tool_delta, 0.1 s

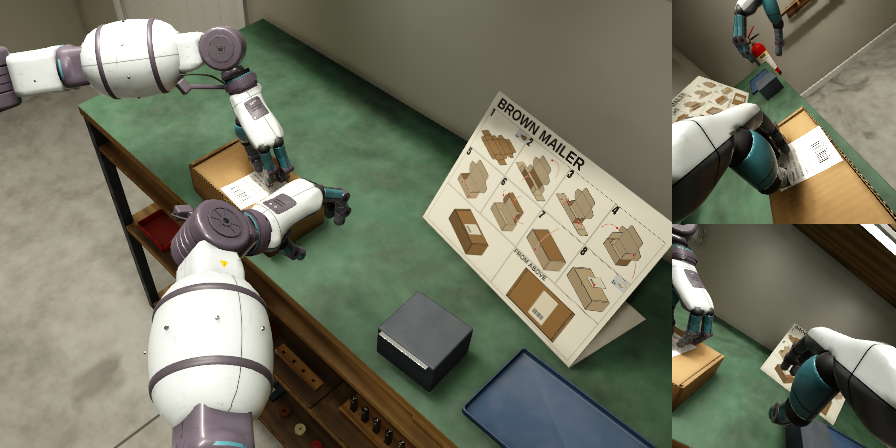R -41 819 746, 31 91 29, 66 -42 62, 63, tips 21 16 153, 30 99 155, 6 100 155. L -150 922 1006, 4 100 1, -64 1 77, 25, tips 21 -35 153, 30 -81 155, 6 -81 154. Base. Camera 1866, -1 73 68, 100 1 0

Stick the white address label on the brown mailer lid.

R501501500500499500499t500500500i500500500 L512501492500500500501t500499500i500500500m500500500 B500500500
